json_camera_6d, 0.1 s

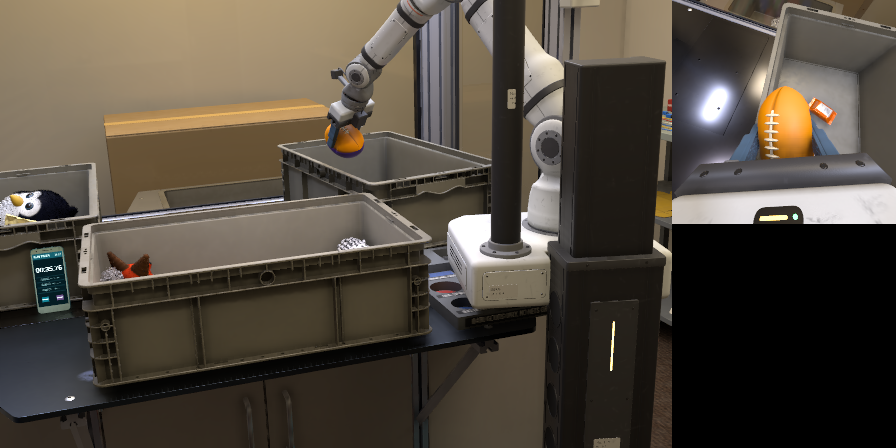R 16 -221 2050, -22 64 73, 76 -35 54, 62. Base. Camera 626, -5 -96 -28
{"arm": {"position": [0.016, -0.221, 2.050], "rotation": [-0.605, -0.680, 0.414, 0.764, -0.350, 0.542], "gripper": 0.062}, "base": [0.000, 0.000, 0.000]}

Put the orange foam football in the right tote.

{"arm": {"position": [0.047, -0.238, 2.099], "rotation": [-0.539, -0.732, 0.417, 0.814, -0.325, 0.482], "gripper": 0.057}, "base": [0.000, 0.000, 0.000]}
